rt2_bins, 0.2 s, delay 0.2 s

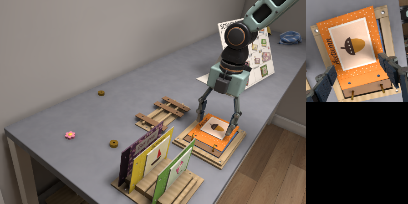R 414 -72 59, 0 0 -100, -100 -1 0, 86. Camera 223 599 519, 45 -72 -53, -80 -59 11

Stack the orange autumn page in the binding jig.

0 128 128 123 128 128 128 96
